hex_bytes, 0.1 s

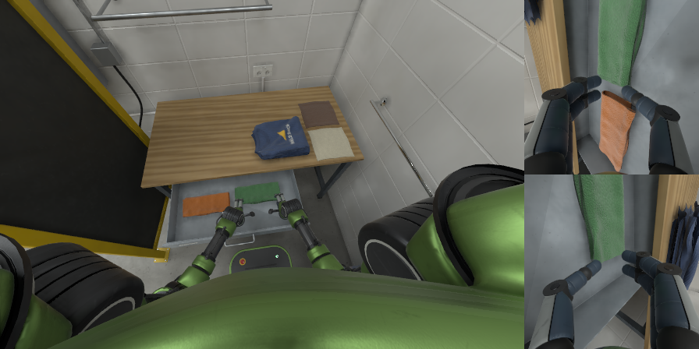R 91 955 339, -21 68 71, -9 -73 67, 28, tips 0 -23 145, 12 22 146, -12 22 147. L -120 955 308, 0 68 73, 10 73 -68, 28, tips 0 23 145, 12 -22 147, -12 -23 147. Base. Head -8 62. Camera 1749, 0 88 47, 100 0 0

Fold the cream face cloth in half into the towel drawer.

8008087FA800800800C5C8008008008008008008008008008027F97F97F57FD803C69800800800800800800800800800800800800800800
